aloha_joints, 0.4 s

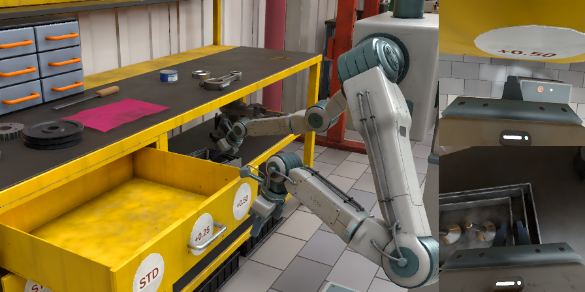R joints 42 8 32 6 -33 3, 831 -351 35, 65 -8 -76, -16 -99 -3, 20. L joints -31 25 141 15 -87 20, 299 302 158, 34 1 -94, 2 -100 0, 0. Torso joints 651. Camera -220 1315 816, 50 -80 -35, -85 -53 0
[-0.547, 0.437, 2.462, 0.258, -1.521, 0.351, 0.00, 0.729, 0.132, 0.561, 0.101, -0.581, 0.055, 0.19, 0.651]

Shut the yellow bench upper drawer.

[-0.547, 0.438, 2.463, 0.258, -1.521, 0.352, 0.00, 0.678, 0.139, 0.734, 0.100, -0.701, 0.072, 0.19, 0.651]
